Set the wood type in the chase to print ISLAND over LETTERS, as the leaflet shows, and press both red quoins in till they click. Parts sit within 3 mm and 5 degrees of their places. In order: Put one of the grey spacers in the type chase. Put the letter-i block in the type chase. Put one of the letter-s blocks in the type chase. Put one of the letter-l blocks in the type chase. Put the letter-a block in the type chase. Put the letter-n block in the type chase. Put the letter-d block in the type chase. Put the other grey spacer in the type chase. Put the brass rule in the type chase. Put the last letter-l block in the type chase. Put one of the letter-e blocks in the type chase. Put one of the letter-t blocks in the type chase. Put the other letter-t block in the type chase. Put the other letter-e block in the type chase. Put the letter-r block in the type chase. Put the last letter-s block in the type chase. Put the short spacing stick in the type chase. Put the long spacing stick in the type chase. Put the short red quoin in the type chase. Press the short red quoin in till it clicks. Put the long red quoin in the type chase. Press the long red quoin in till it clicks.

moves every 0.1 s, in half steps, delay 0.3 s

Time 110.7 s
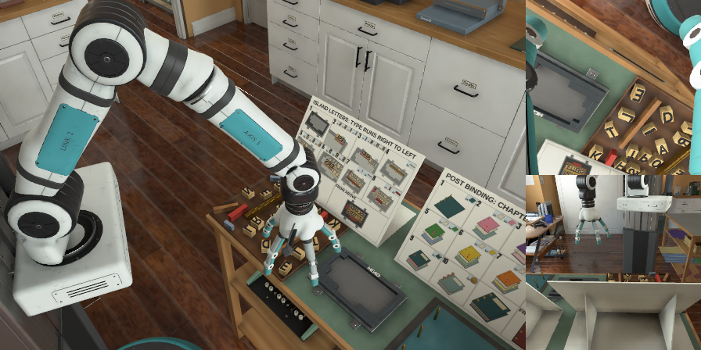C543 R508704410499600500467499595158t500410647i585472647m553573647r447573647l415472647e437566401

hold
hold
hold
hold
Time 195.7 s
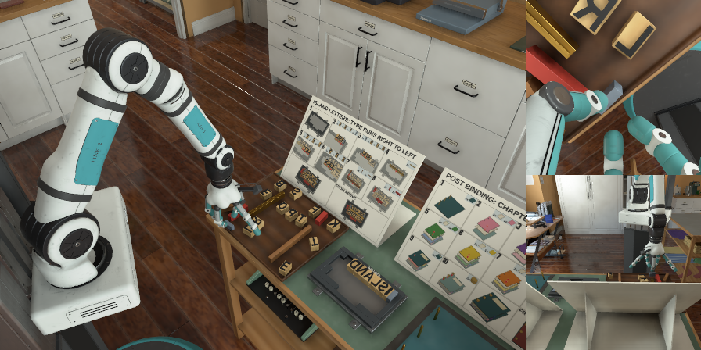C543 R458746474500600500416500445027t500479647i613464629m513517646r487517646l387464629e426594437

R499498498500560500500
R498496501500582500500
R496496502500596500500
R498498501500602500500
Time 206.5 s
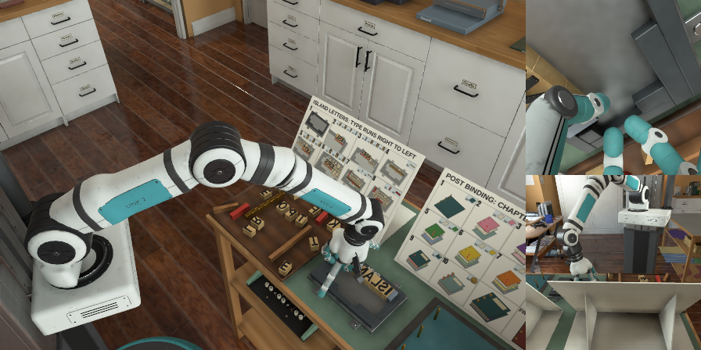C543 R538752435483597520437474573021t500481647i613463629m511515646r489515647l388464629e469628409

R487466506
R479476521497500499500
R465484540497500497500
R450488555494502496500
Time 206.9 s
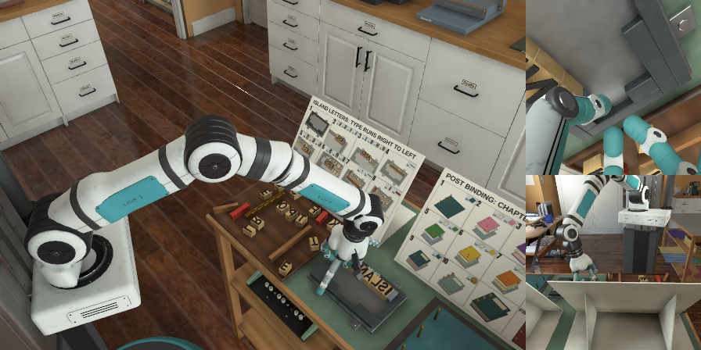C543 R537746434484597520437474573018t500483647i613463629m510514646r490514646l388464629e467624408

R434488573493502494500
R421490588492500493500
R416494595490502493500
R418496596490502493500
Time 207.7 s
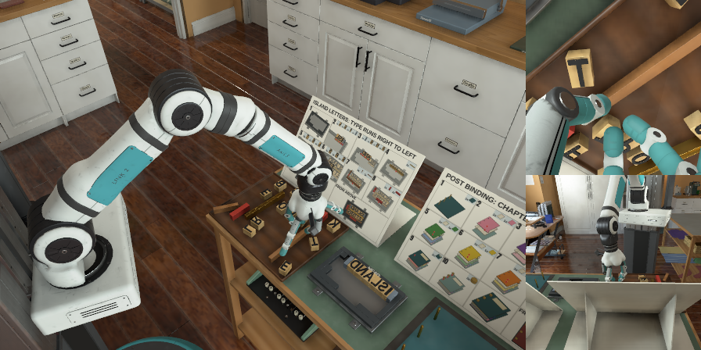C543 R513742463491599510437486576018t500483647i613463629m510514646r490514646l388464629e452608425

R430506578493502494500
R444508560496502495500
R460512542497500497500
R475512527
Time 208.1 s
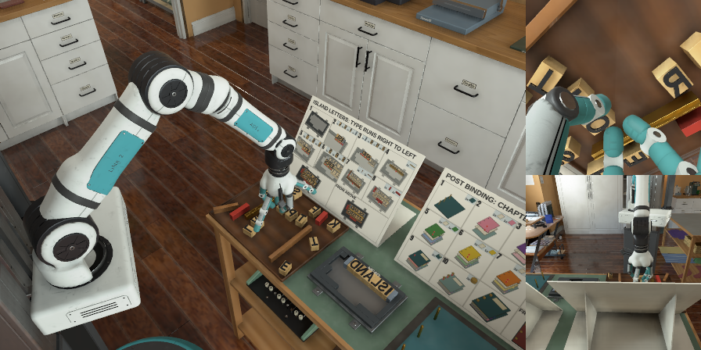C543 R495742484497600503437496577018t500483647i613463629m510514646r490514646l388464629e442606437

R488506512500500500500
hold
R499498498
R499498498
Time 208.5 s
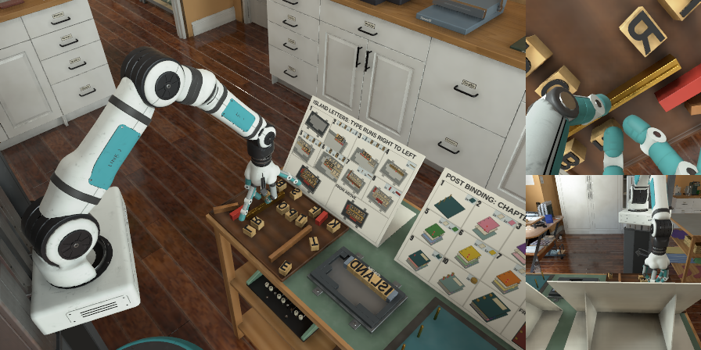C543 R486745494500600500437500578018t500483647i613463629m510514646r490514646l388464629e437608445

R499500498
R502512499
R503524503
R503528501
R499528498
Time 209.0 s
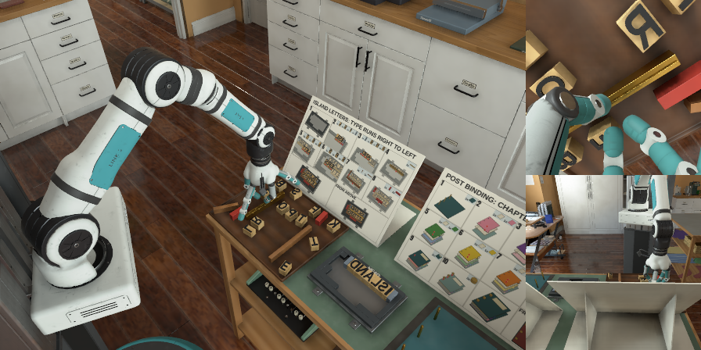C543 R485746495500600500437500578018t500483647i613463629m510514646r490514646l388464629e437608445

R499520498
R499512498
hold
Rr499500501
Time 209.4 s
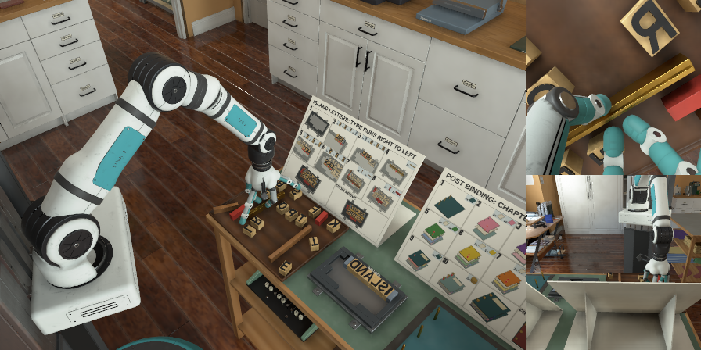C543 R486751495499600500437500578018t500483647i613463629m510514646r490514646l388464629e439612447

hold
Rr499501501
Rt500502500m499499501r500499501
Rt500506499m498497500r502496500
Rt500506500m497496500r503496500
Rt500501500m497495500r503495500
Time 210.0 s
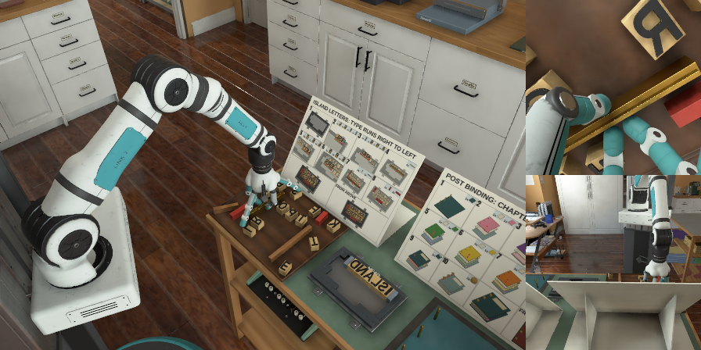C543 R486753495500600500437499578018t500483647i613463629m510514646r491513646l388464629e440613448

Rt500501499m499499499r501499499
Rt500505497i499500501m498497498r502496497
Rt500509495i496501504m497496496r503495496l502500502
Rt500510495i494502505m496494496r504493496l504501504
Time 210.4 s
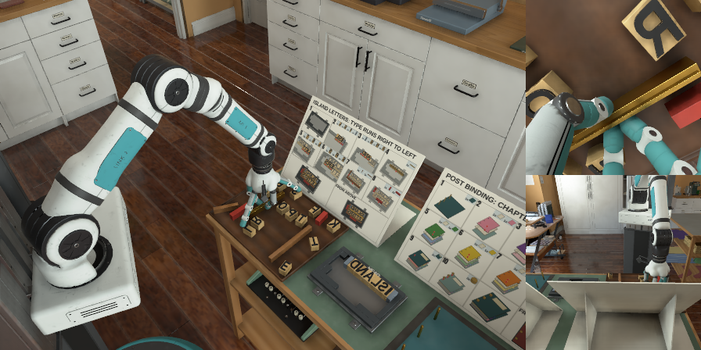C543 R486754495500600500437500578012t500486648i613463629m508511647r492511648l388464629e440613448

Ri493502506l506502505
Ri494502505m497495497l506502505
Ri494502505l506502505
R499490498i494502505m497494497l506502505
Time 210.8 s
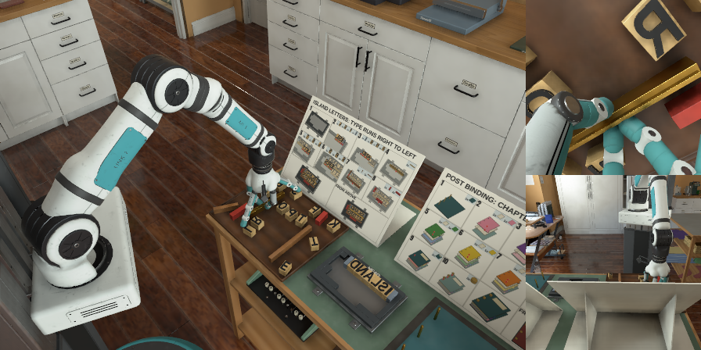C543 R486754495500600500437500578010t500487647i609464632m507511646r493510647l389464631e440613448

R498480496i494502504
R498464496i497501502l506502505
R500454496500502500500i498501501l506502504
R508458488500506500500i497501502l506502504
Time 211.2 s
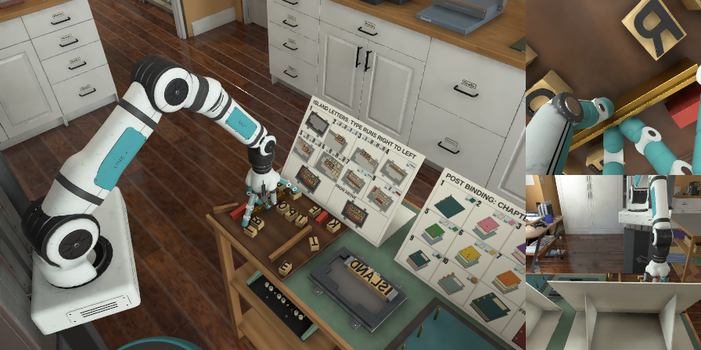C543 R486753495500600500437500578010t500487647i603467638m507511646r493510647l393465634e440613447

R517472475500514500500i496501502l507502504
R534482454500524500500i496501502l507502504
R547486433500534500500l506502503
R564486412500546500500i496501502l505502503
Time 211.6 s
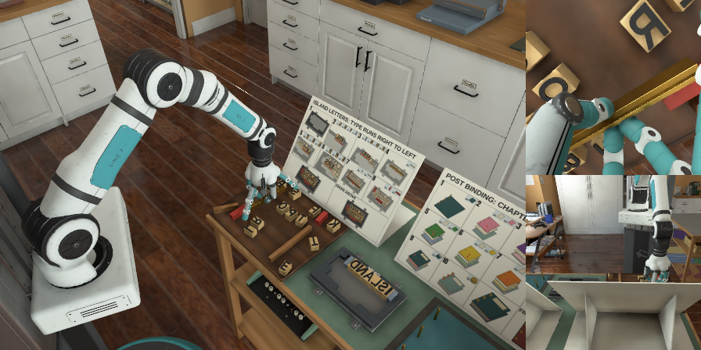C543 R487746494500600500439500579010t500487647i599468641m507511647r493510647l401468640e438608445

R576486396500556500500
R580488390500558500500i496501502m498494496r503492495l503501501
R580490390500558500500
R580492390498560501500
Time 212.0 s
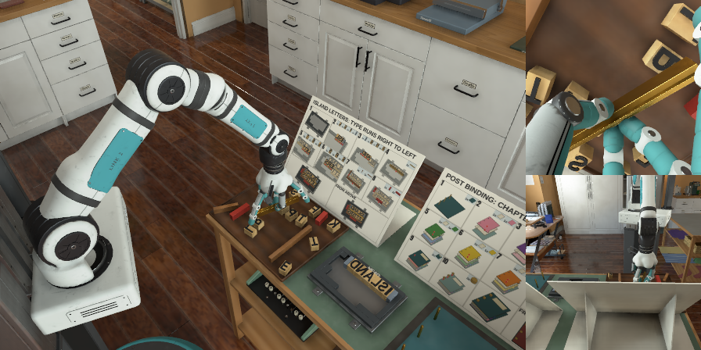C543 R497743481500600500461500592010t500487647i594469643m507511647r493510647l408470644e442606437

R581494391497560499500
R581496391499558498500
R580498390499558498500
R582498389499560498500i499501500m498494497r502493496
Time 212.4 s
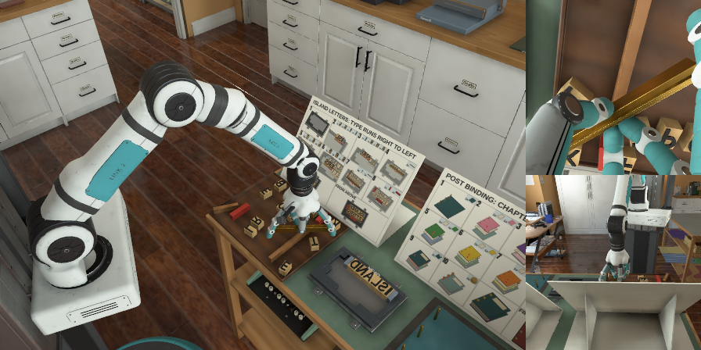C543 R515741457499600501506499600010t500487647i591470645m507510646r493510646l411471645e450607425

R579500392499558498500
R568502408500550500500
R552506426500540500500
R536508449497528499500
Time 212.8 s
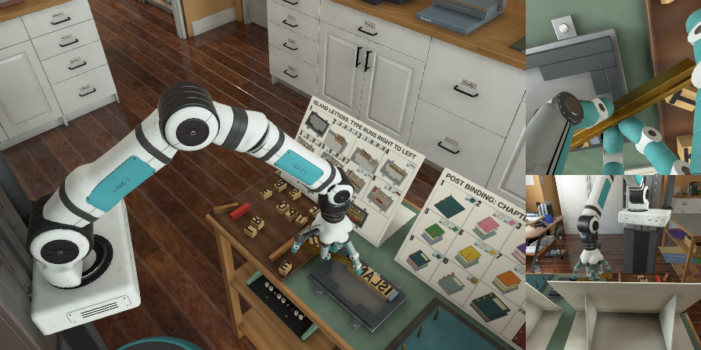C543 R533742433500600500549500587010t500487647i590471645m507510646r493510646l411471645e459612413

R522508466497516499500
R510504484499508498500
hold
hold
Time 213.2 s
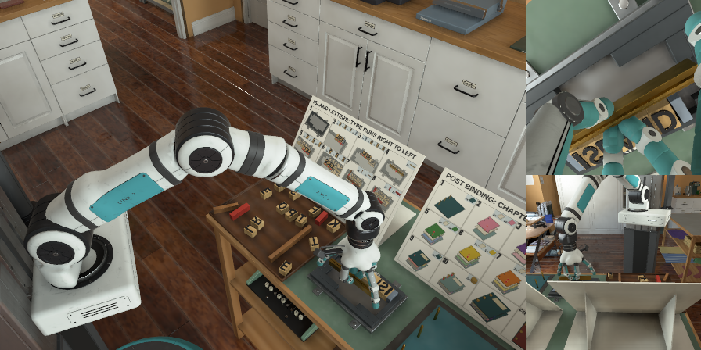C543 R545744416499600500574500568010t500487647i589471645m507510646r493510646l411471645e465619405

hold
hold
hold
hold
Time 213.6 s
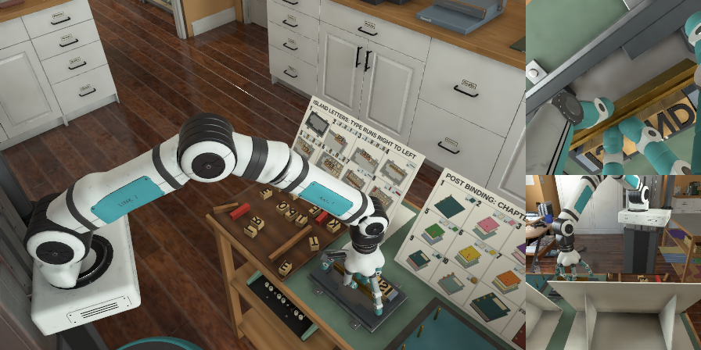C543 R547745414500600500576500565010t500487647i589471645m507510646r493510646l411471645e466621404

R498496501
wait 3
R499508498502498499500
R498520496503496501500
R498524496501496502500
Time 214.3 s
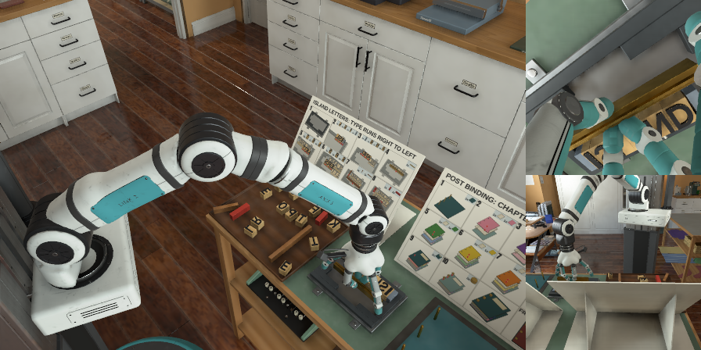C543 R547745415500600500576500565010t500487647i589471645m507510646r493510646l411471645e466621404

R497522497
R497514499
R499508498
R501502497t500510495m499494498r501493497
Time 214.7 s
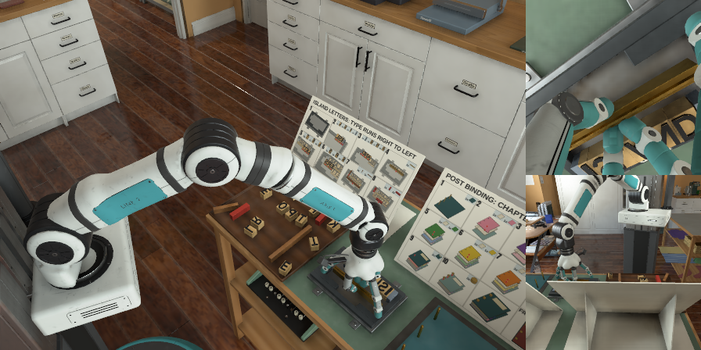C543 R547749414499600501574500567010t500487647i589471645m507510646r493510646l411471645e467623404

R502498495
hold
hold
R499498498t500507496m499495497r501494497
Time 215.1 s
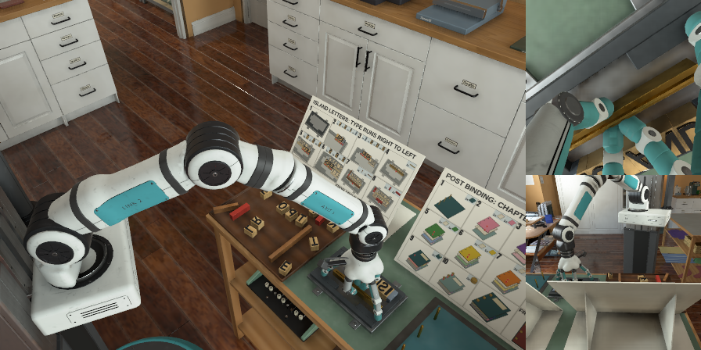C543 R547752414499600500574500567010t500487647i589471645m507510646r492510646l411471645e468625404

Rt500502499m500498499r500498499
Rt500499500m500501500r500501500
Rm501501500r499501500
hold
Rt500499500m501501500r499501500
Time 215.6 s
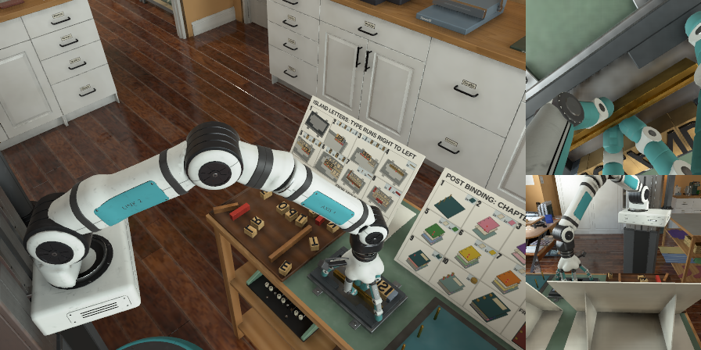C543 R547752414499600500574500567011t500486647i589471645m508511647r492510647l411471645e468626404

Rt500497499i501500499m502502500r498502500l498500499
Rt500493499i509497495m504505500r496505500l492497496
Rt500491500i516495491m505507500r494507500l486496493
Rt500490500i514495491m506509500r493509500l485495491
Rt500492500i511496492m506508500r494508500l487496491
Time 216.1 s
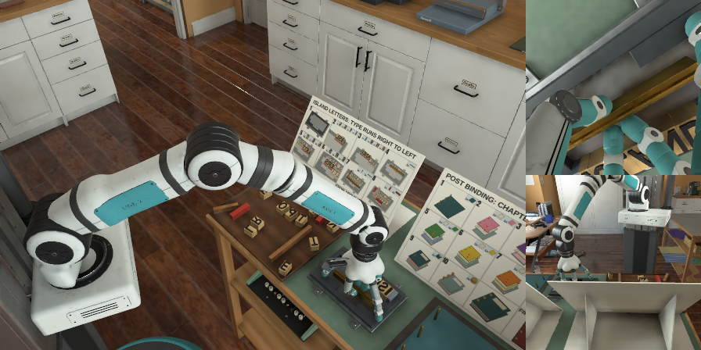C543 R548751414499600500574500567015t500484647i589471645m509513647r491512647l411471645e468625404

Ri509497493r496506500l490497492
Rl493498494
Rt500499500i504499496r497505501
R499498498503500497500m501502500l498499498
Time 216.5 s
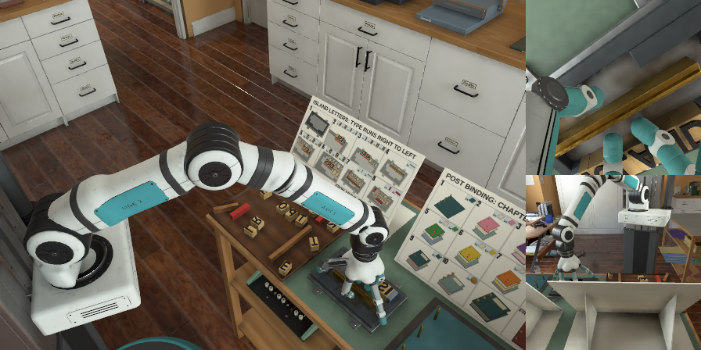C543 R547752414499600501574500567037t500472647i605466635m515521646r485520646l395466636e468626404

R498494496513502485500r497505502
R499490494523504472500i501499499m501502501r498505502
R499490494527504468500m500501501
R502490495528502470500r501500500
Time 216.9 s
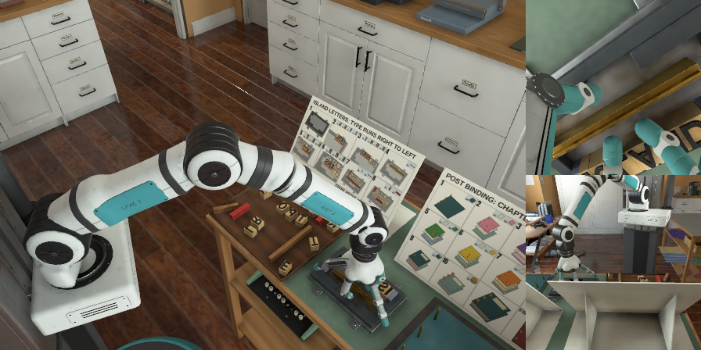C543 R547751413500600501574499567042t500470647i611464630m517523646r483522646l388464630e468625404

R505496498523500474500m500499500
R508502503518500477500r501498499
R513502509511500486500
R519500518
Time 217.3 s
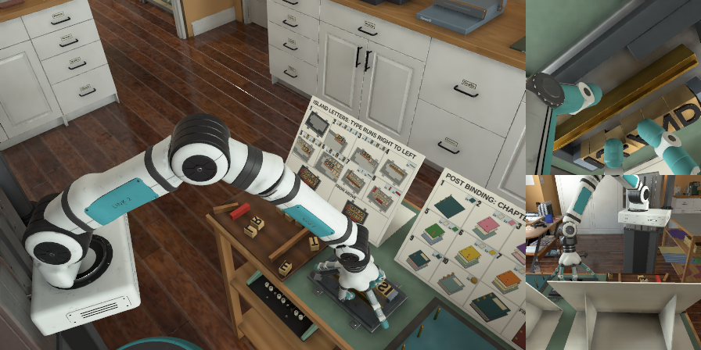C543 R548750413522596520573471562046t500470647i613463629m518525647r482526647l388463630e464616398

R523500522
R523500522
R518498516
R511498510
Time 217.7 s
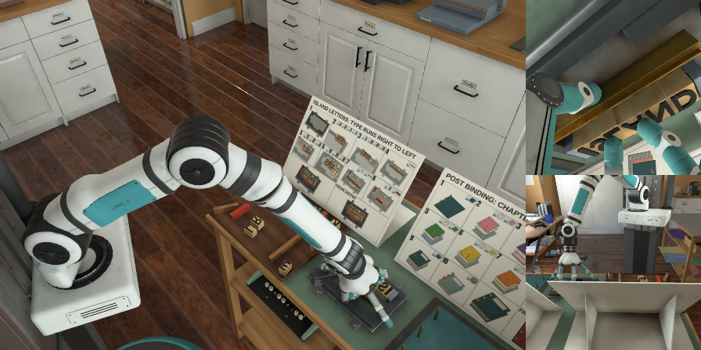C543 R551750415532591528569458559045t500469647i613463629m518524647r482525647l388463630e464617396

hold
Rt500501499
Rt500502499
R500498500
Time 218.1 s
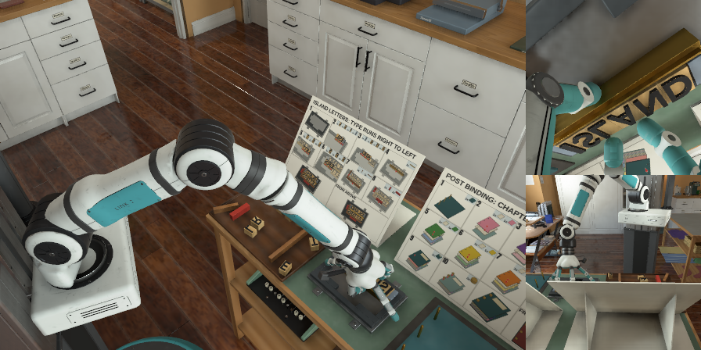C543 R556750419531591528569458559045t500469647i613463629m518524647r483524646l388463630e466620398

Rt500501500m498498500
R494494496t500501500m496495499r502496500
R490488492t500501500
R486472489t500499500m497496500r503496500
R487456491500502500500t500502499m499499499r501499499
R485460500503508503500t500512495i498501503m495493496r505493496l501501501
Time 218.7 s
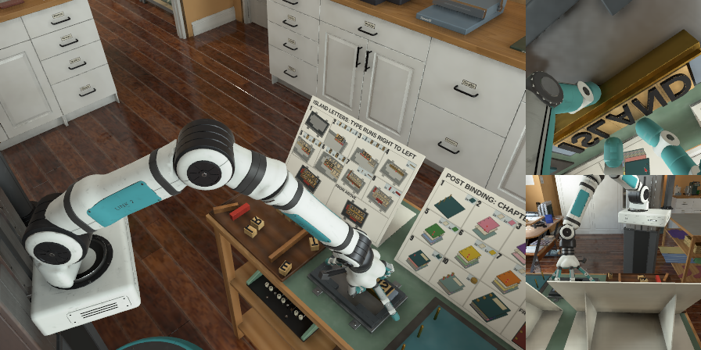C543 R556750419531591528569458559042t500469647i613463629m517522647r483524646l388463630e466619398

R476476511505518506500t500503500i501500500m499499500r501498500l500500499
R460488523507534515500t500501502l499500499
R447488533509548520500t500500502
R437490539512558523500t500504499i499500500m498498499r502498499l499500500
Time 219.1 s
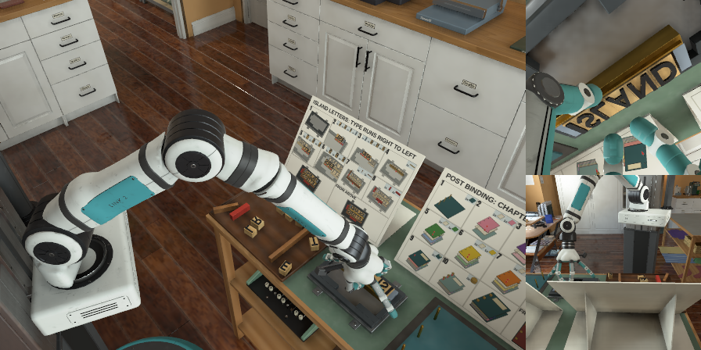C543 R553743418532591528571458557032t500474645i612463629m513518645r486519645l388464630e462613398

R432494544513564525500t500513493i498501502m493490494r508490494l505501505
R430496545511566526500t500499500i501500499m501501500r500501500l501500501
R431496542511566524500t500502500i501500499m499499500r501499500l501500501
R433496541510566522500t500495504i504499496m504506504r496505504l498499498
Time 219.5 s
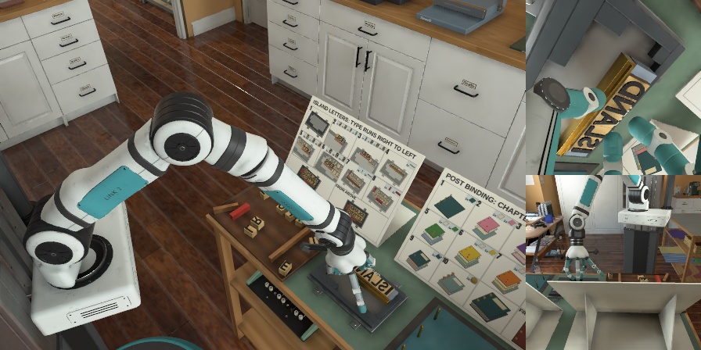C543 R545741423529593525588464533030t500476646i612463630m513518646r486518646l387463629e457607402

R433498541507566521500m503504502
R433498541507564521500i504499496
R435498540506564519500l499500499
R435500540506564517500t500499500
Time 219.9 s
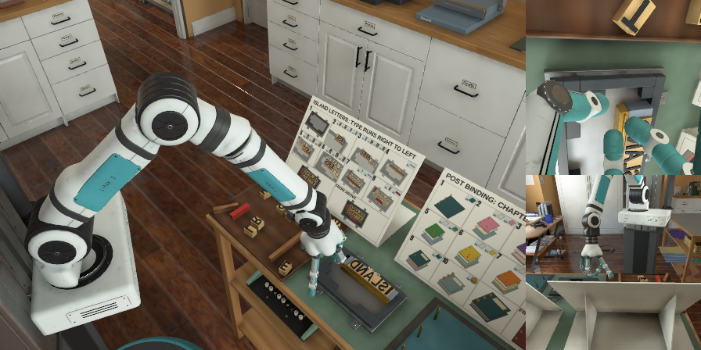C543 R528740434522596519596482477023t500480645i609465633m511515645r489516645l389464631e451601408

R437500539506564517500
R436500538504562518500
R436500538503564516500r500501500l498499498
R437502539502566514500
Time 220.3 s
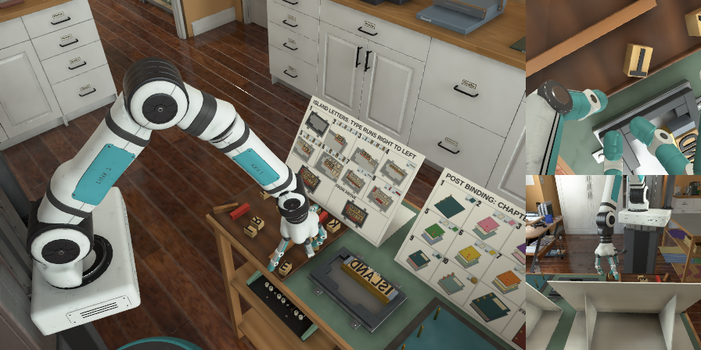C543 R513740443517598514575496434029t500477647i610465632m514519646r487518647l388464630e445597415

R437504539501566513500
R435504540499566513500l499500499
R433504541499566513500
R432504539499568512500
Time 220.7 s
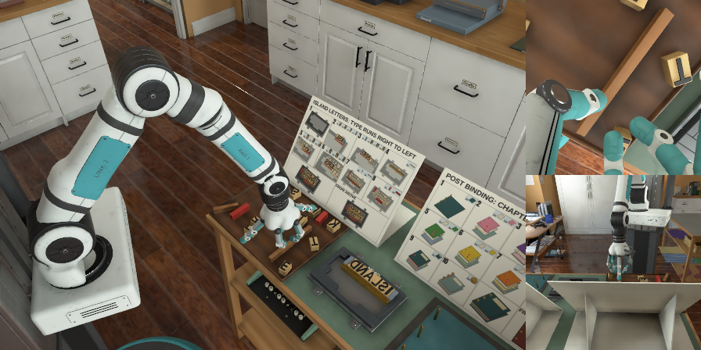C543 R499741452511599509535505407030t500477647i610465632m514519646r487518647l388463630e440595421

R434506538496566511500
R440508538495562509500
R453510528497550508500
R468512517500532504500
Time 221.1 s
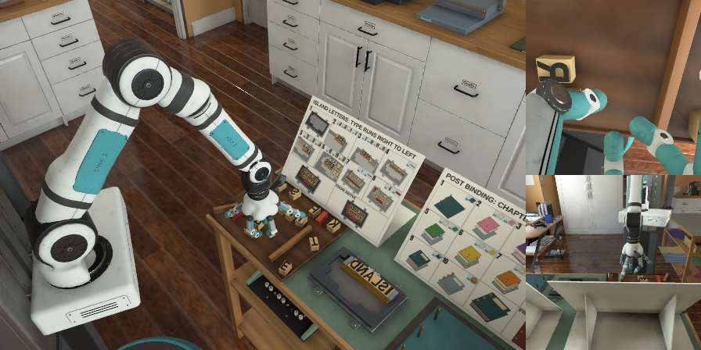C543 R485743461505600504485505401030t500477647i610465632m514519646r487519647l389464630e435595427

R484508507501516502500
R494502501501506502500
hold
R499498498500500500500
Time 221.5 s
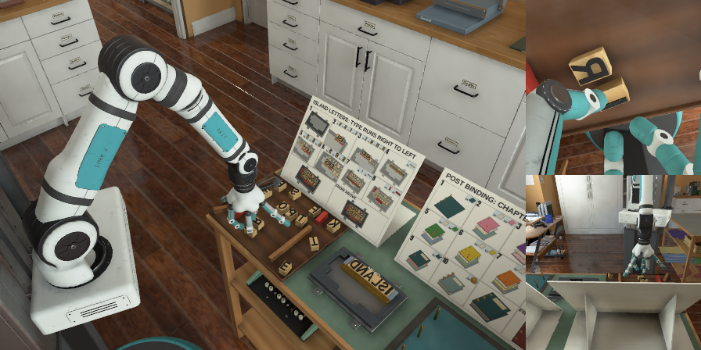C543 R474745468501600500450501413030t500477647i610465632m514519646r487519647l389464631e433596433

hold
hold
hold
hold
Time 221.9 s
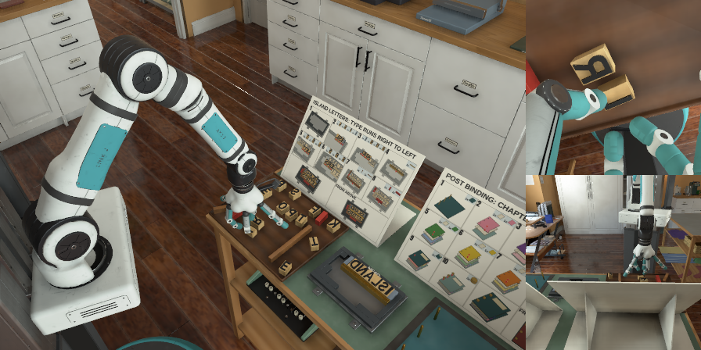C543 R473746468500600500448500415030t500477647i610465632m514519646r487519647l389464631e433596433

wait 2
R500498496
hold
R499498498
hold
R499502498
R503514497500502500500
R505524496
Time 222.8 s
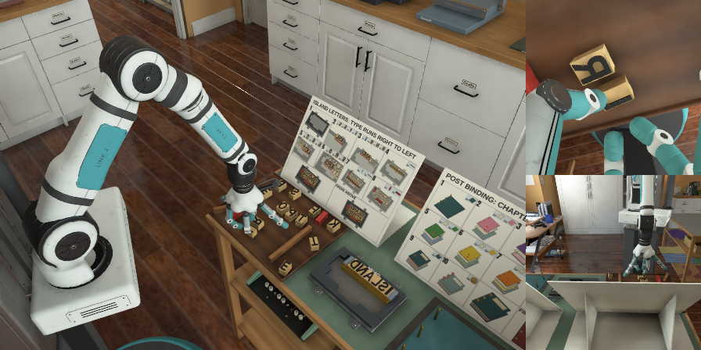C543 R474746468500600500448500415030t500477647i610465632m514519646r487519647l389464631e433596433

R503526497
R498520496
R498514496
R499508498
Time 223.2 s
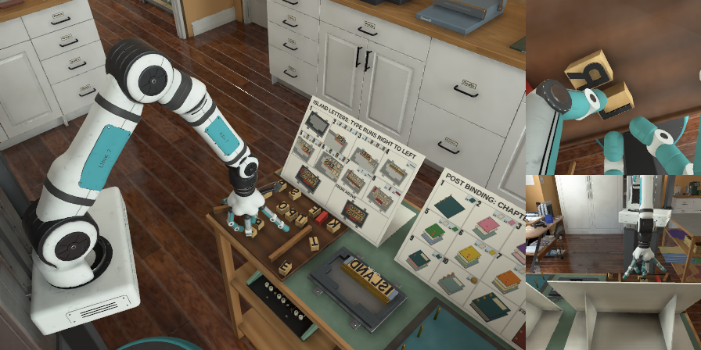C543 R474749468500600500447500415030t500477647i610465632m514519646r487519647l389464631e435598434

hold
hold
Rt500501500m500499500r501498500
Rt500504500m497497500r503496500
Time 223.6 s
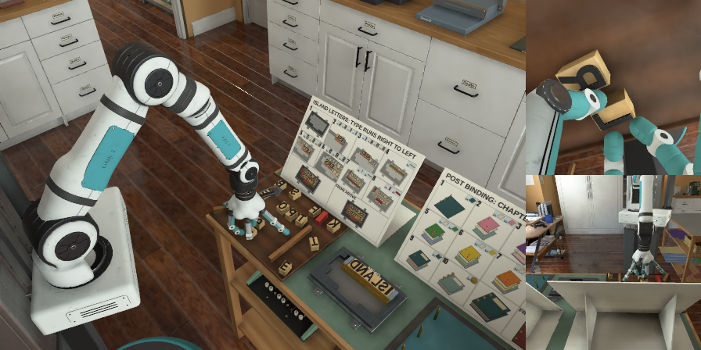C543 R474753468500600500447500415030t500477646i610465632m514519646r487519647l389464631e437601436

Rt500505500m497496500r503495500
Rt500505500m497496500r503495499
Rm497496500r503495499
Rt500502499i502499498m499498499r502497499l499500499
Ri501499499l501500500
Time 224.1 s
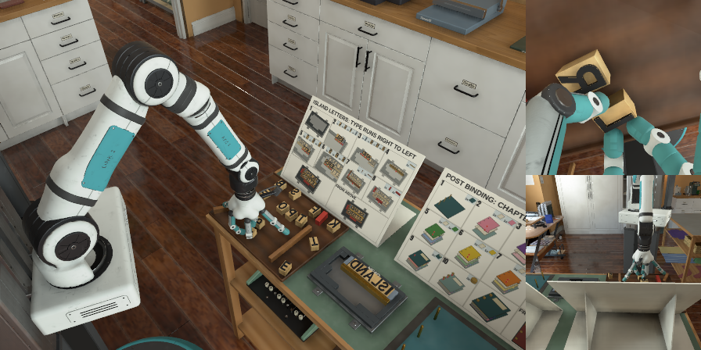C543 R474753468500600500447500415023t500481647i610465632m512516647r489515647l389464631e437601436

R499494498t500503498i500499500r501498498l501500501
R499484498i499500500l501500501
R498468496
R498456496i499501501
R508462490500496500500i497501503
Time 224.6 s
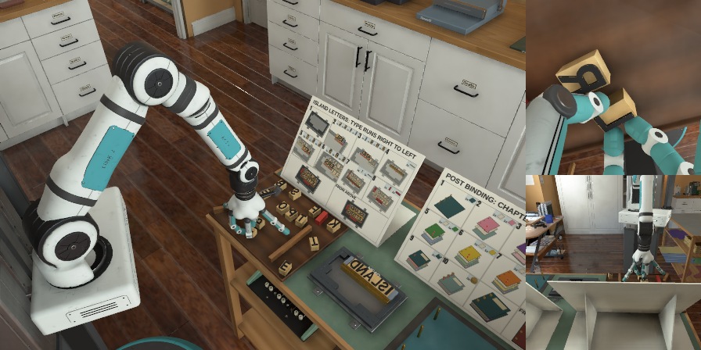C543 R474752468500600500447500415021t500481647i610464632m511515647r490514647l391465633e437600436

R520474482500490500500
R542484466500482500500i498501502
R561486451500474500500i501500499m500498499r500497499
R582488433500464500500
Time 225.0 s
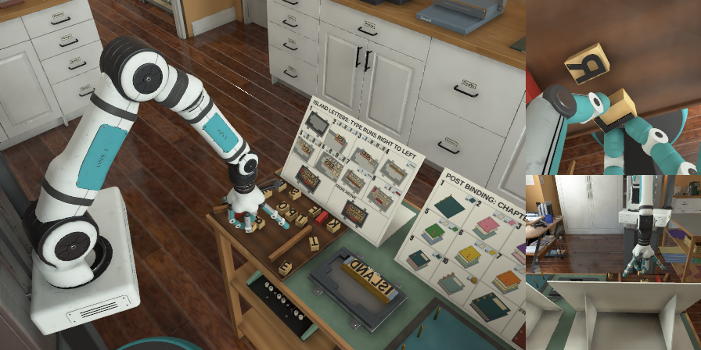C543 R475745467500600500448500414021t500481647i608465633m511516647r490515647l391465633e433596432

R597488419500456500500
R605490411500452500500
R609492411499450498500
R607494412499450498500
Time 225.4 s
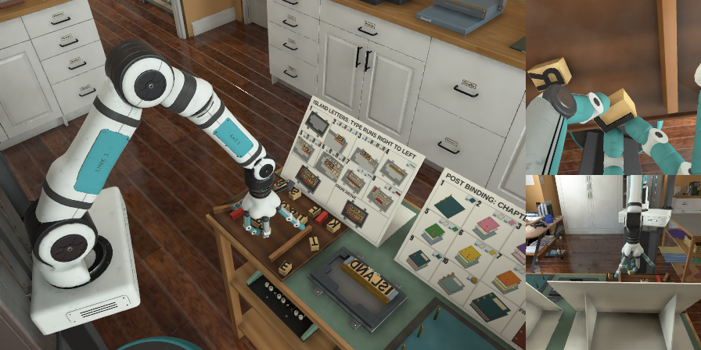C543 R488742457500600500466500406021t500481647i606466636m511515646r490514647l391464633e438596426

R607496412499450498500
R609498411499450498500
R609498411499452498500
R607500412499452498500
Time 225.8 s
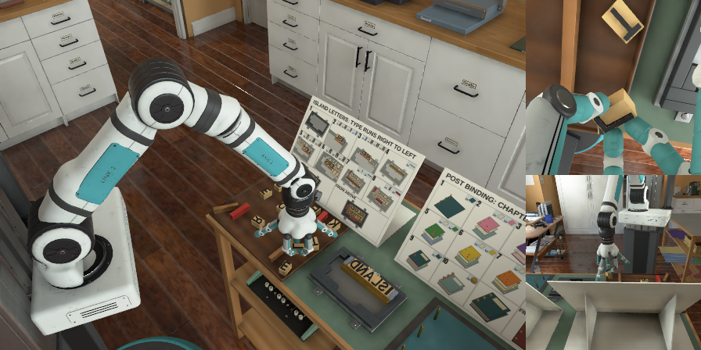C543 R512740438500600501502501400021t500481647i604466637m511515646r490514647l391464633e449601416

R606502413499452498500
R593504423499456498500
R577506437499464498500
R555508456499474498500
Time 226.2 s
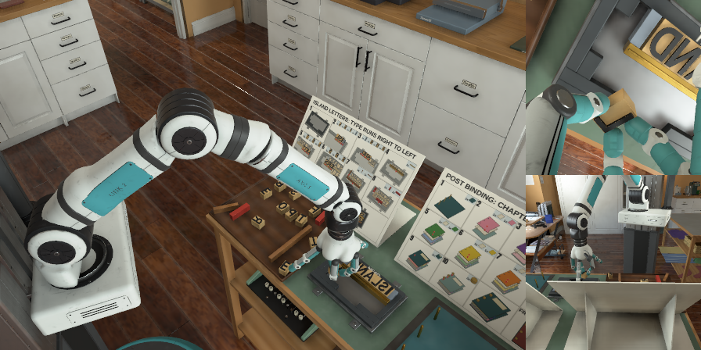C543 R536740419500600500539500408021t500481647i604466637m511515646r490514647l391464633e460611406

R533512472500484500500
R515508484500492500500
hold
R498498501499500498500
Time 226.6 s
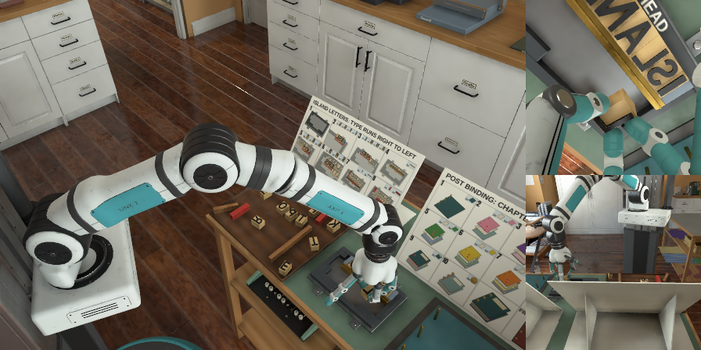C543 R553742406500600500561500421021t500481647i604466637m511515646r490514647l391464633e468624400

R498498501
hold
Rm501498499r500498499
hold
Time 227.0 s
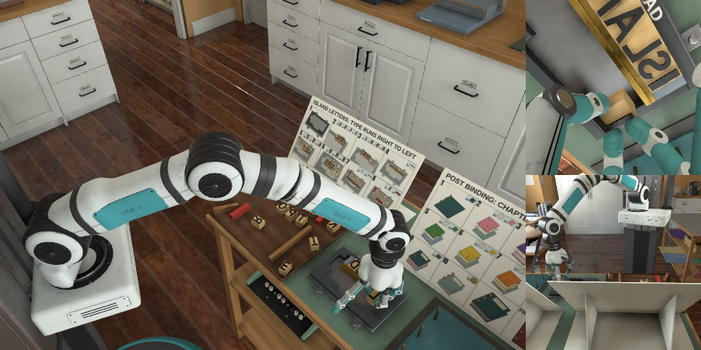C543 R556743403500600500565500424021t500481647i604466637m511515646r490514647l391464633e469627399

R498498501
hold
hold
R497512499500498500500
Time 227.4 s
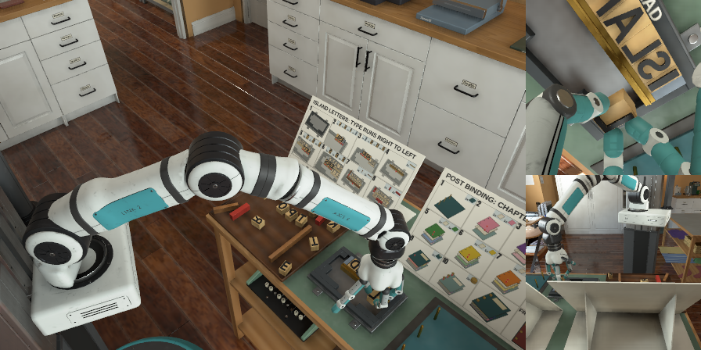C543 R556744403500600500565500424021t500481647i604466637m511515646r490514647l391464633e469627399

R497526499500496500500
R500530500502496499500
R501522502
R501514502
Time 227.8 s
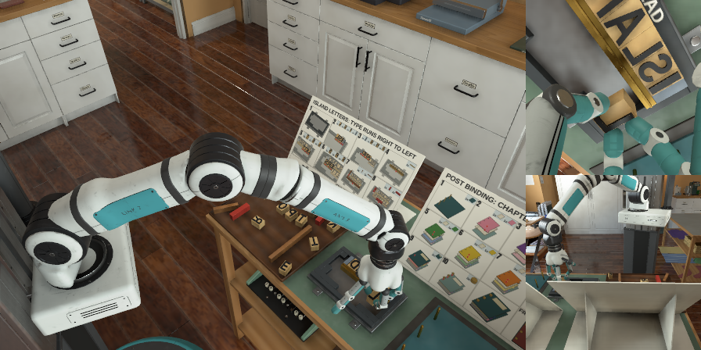C543 R556746403500600500566500425021t500481647i604466637m511515646r490515647l391464633e470628399

R501508502
hold
Rm501499500
hold
